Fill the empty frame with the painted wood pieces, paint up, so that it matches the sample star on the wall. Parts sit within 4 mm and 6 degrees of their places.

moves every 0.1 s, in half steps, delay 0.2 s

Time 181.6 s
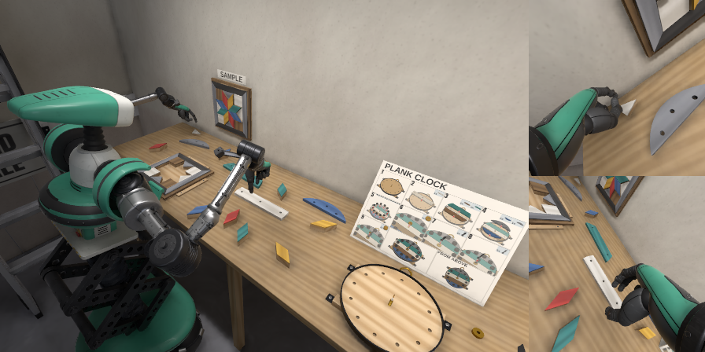C535 R492647451500600500517500598040t515519624i524574626m506574625r490541566l479539560e448635365 L387670628500600500436500423000t533426600i529390622m505461567r490462559l478462555e302633564

Lt487554506m501444531l501500503
Lt490535497m501465507
Lt495515497m500483500r500499501l500500501
Lt498508498r500499501l500499501
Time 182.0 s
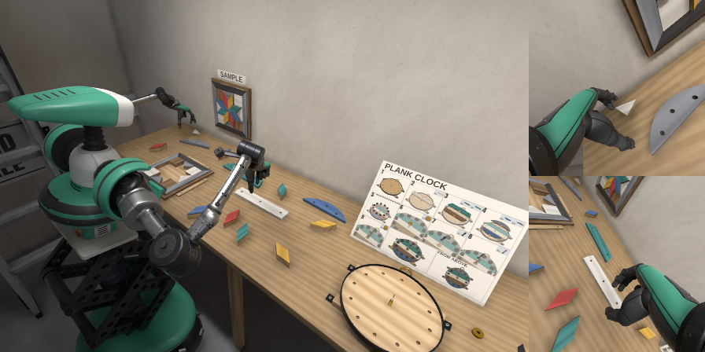C535 R491647451500600500517500598040t515519624i524574626m506574625r490541566l479539560e448635365 L387670628500600500436500423086t519501626i524394624m506406626r490461564l479462558e302633564

Lr500499501
Lr500499501
L502500501500496500500t500496501i500505501m500504499r500499501l500499501
L502502504500488500500i500507502m500502500l500499500
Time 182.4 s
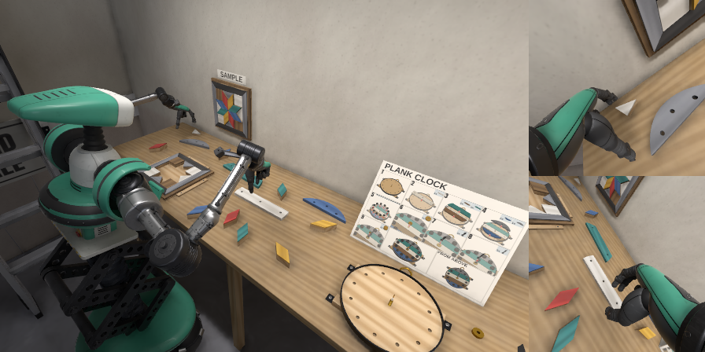C535 R492647451500600500517500598040t515519624i524574626m506574625r490541566l479539560e448635365 L387670628500600500436500423096t515512623i524394624m506394626r490460565l478461559e302633564

L505504510500472500500t500495501r500500501
L508510517500454500500t499491500i500508500m500505500l501500500
L512518522500440500500t499487500i500511500m500511500
L515526526500432500500t500489500i500510500m500511500
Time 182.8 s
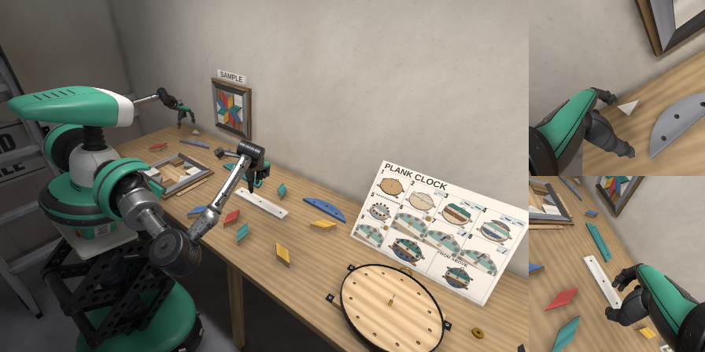C535 R491646451500600500517500598040t515519624i524574626m506574625r490541566l479539560e448635365 L388671630500600500447500415093t515506624i524401626m506397626r490460566l478461559e303633565

L519530530500436500500i500504500m500512500
L521532531501448503500t500494500i500504500m500510500e574498501
L521528527501464503500i500503500m500505500
L517518522502480501500i500504500m500503500
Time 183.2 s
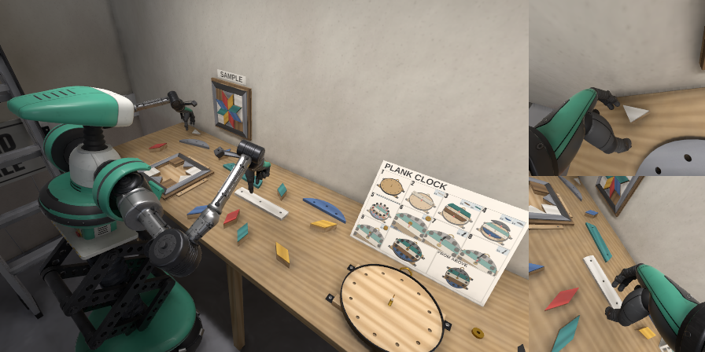C535 R492647451500600500517500598040t515519624i524574626m506574625r490541566l479539560e448635365 L391676636501600500489500401067t515494624i524412626m506412625r490460566l479461559e314634566

L510508513t500497500i500501500m500502500
Lt500493500i500503500m500505500r500500498l500500498
L500500500t500501500i500501500m501500500r499500500l500501500
Lt500502500m500499500r500500501l500500501
